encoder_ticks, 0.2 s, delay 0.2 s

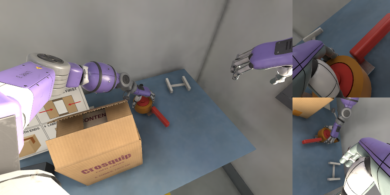R joints 129 43 -108 101 108 -47 -51, 526 -79 404, 43 -9 -90, -9 99 -14, 75, tips 15 2 124, 21 92 126, 4 92 125, -13 93 121. L joints 76 49 -99 63 123 -21 -55, 525 287 46, 0 0 -100, -76 65 0, 96, tips 17 16 121, 21 -99 125, 3 -101 125, -13 -98 121. Torso joints 490. Base. Head 30 50. Camera 121 39 663, 56 32 -77, 50 -87 0
3514,2533,816,3201,3282,1517,1462,75,15,2,124,21,92,126,4,92,125,-13,93,121,2915,2601,927,2765,3449,1804,1425,96,17,16,121,21,-99,125,3,-101,125,-13,-98,121,490,0,0,2048,2390,2616

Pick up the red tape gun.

3513,2534,815,3202,3282,1519,1462,74,15,2,124,21,91,125,4,91,125,-13,92,121,3086,2681,796,2925,3362,1804,1601,86,13,-21,124,20,-71,126,5,-75,123,-12,-91,122,491,0,0,2048,2388,2617
